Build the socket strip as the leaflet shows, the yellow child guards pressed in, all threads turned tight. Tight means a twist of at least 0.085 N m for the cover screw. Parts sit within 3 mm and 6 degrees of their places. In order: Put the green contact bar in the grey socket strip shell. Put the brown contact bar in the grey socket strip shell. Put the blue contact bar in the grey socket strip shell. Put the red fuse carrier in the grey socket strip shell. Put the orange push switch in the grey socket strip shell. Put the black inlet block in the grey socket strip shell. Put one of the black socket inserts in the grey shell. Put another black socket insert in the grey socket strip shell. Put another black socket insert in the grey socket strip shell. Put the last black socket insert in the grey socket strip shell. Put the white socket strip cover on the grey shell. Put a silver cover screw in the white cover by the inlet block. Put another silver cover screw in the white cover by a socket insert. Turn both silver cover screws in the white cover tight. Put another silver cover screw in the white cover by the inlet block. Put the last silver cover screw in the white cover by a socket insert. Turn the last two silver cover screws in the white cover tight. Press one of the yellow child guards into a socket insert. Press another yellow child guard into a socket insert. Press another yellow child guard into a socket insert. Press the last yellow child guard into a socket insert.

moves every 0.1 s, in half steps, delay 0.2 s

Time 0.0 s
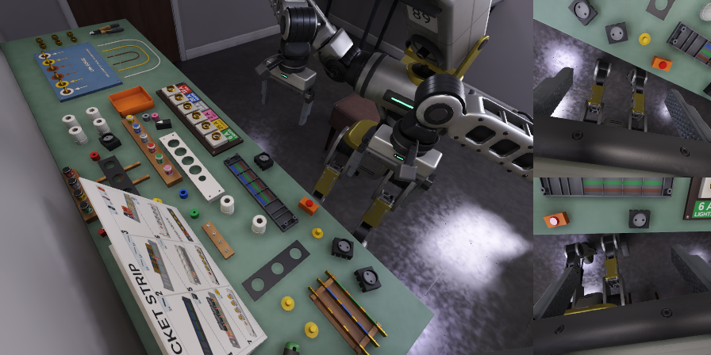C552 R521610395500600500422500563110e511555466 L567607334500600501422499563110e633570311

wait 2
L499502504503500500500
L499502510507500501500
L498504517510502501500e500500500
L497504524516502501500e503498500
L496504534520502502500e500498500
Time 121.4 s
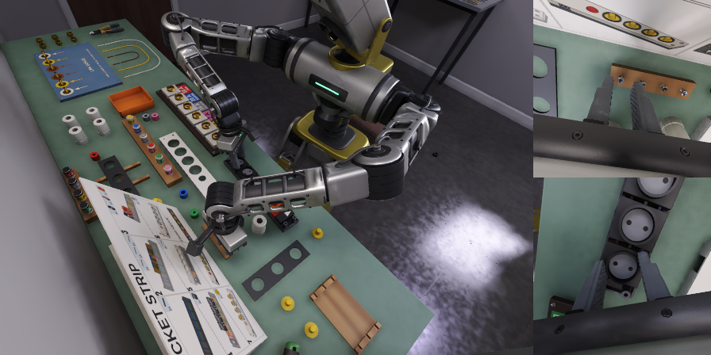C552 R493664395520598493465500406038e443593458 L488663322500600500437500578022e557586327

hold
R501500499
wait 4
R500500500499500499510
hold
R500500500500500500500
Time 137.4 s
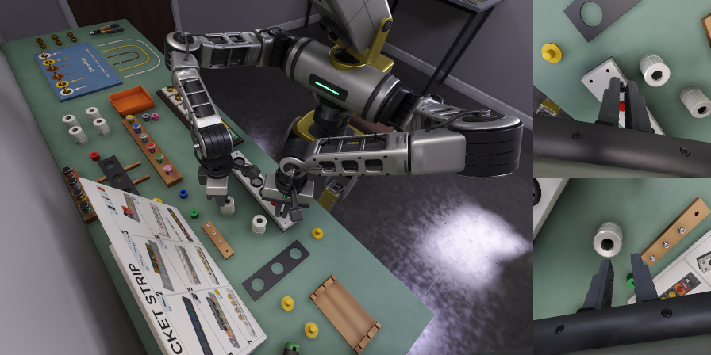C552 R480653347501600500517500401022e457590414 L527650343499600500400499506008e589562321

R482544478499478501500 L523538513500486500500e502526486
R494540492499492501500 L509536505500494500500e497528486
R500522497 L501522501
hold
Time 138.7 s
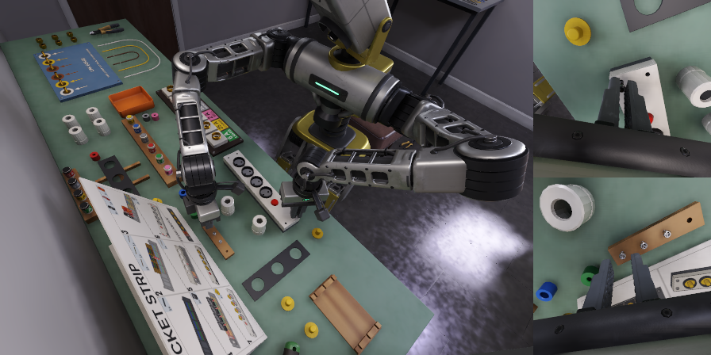C552 R474663340500600500540500409022e460596410 L534661346500600500401500489008e590569317

L500512500e497514494
L500500500e500500500
hold
hold
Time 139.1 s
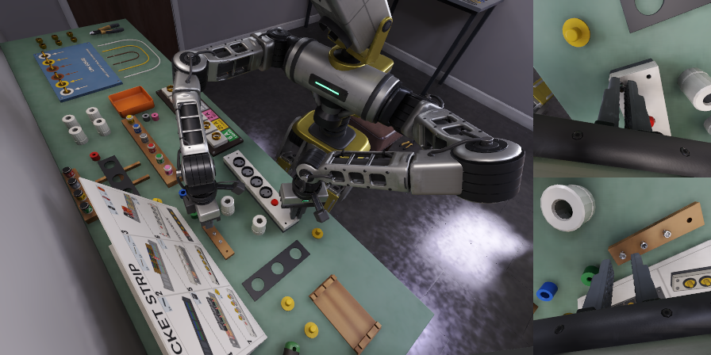C552 R474662340500600500540500408022e460596410 L534662346500600500401500489008e589570317

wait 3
L500502497
hold
hold
L503502500e505514494
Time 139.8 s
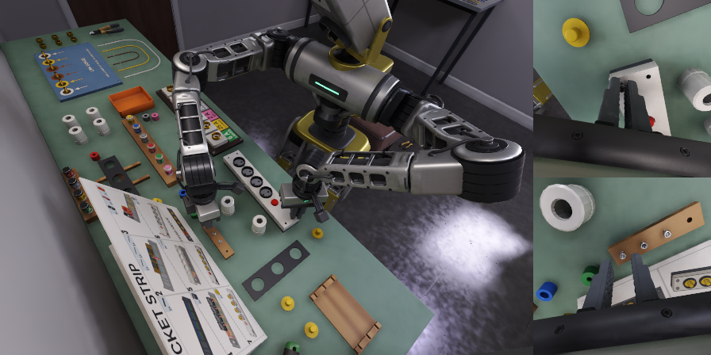C552 R474663340500600500540500408022e460596410 L534662346500600500401500489008e589570317

Le507520493
L503502503
L500502503
L497502500
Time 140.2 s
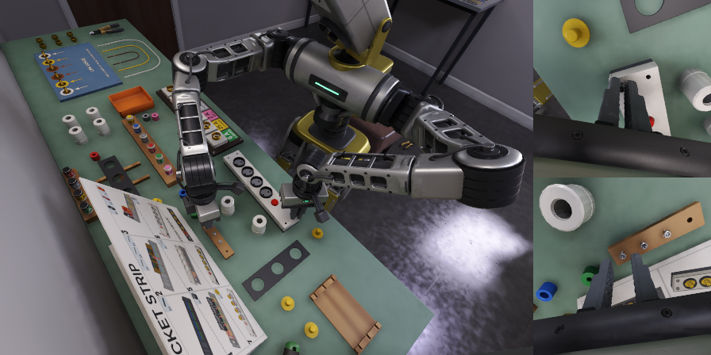C552 R474663340500600500540500409022e460596410 L535662346499600500401499489008e591572316

hold
L498502496
hold
L500502497
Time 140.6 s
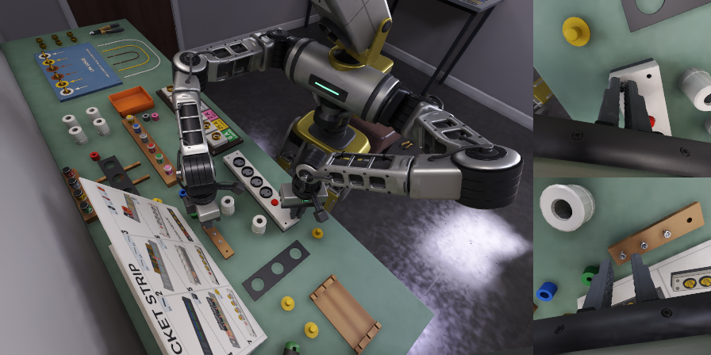C552 R474663340500600500540500409022e460596410 L534662347500600501401500489008e590572316

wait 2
L500504497
L500508497
L500512497499500499500
hold
L500500500500500500500
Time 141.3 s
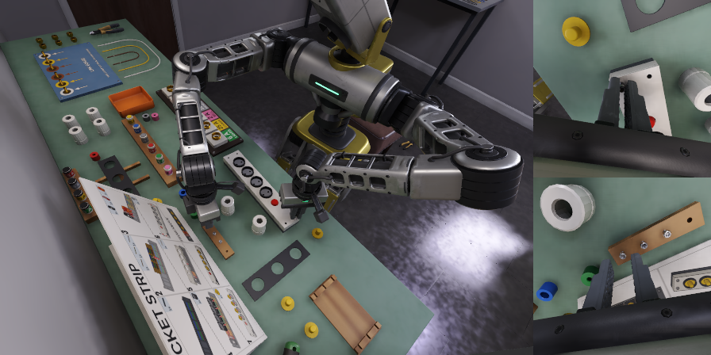C552 R474663340500600500540500408022e460596410 L534663346500600500401500489008e590573316

hold
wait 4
R500512500 L501500499
R500524500
R500530500
